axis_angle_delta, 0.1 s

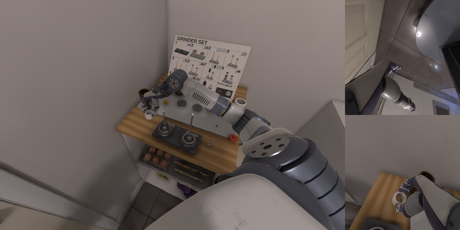R 563 -246 921, -10 32 -94, 96 29 0, 32, tips 15 23 124, 24 70 125, 6 69 125, -10 41 57, -22 41 52. L 118 216 583, -98 2 -21, -19 -46 87, 96, tips 15 12 123, 21 -106 124, 4 -106 125, -13 -107 122, -28 -104 102. Base. Head -37 47. Camera 114 -48 1413, 55 -41 -73, -60 -80 0

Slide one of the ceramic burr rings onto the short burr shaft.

right position: -0.9 -0.1 5.5; rotation: 0.00 0.00 1.00 7.6; gripper: 1.7; thumb: 0.2 2.5 -0.7; index: -0.2 -1.3 -0.4; middle: 0.0 -1.2 -0.5; ring: 0.0 0.1 -0.1; little: 0.0 0.0 0.0
left position: 0.0 0.0 0.0
base: 0.0 0.0 0.0
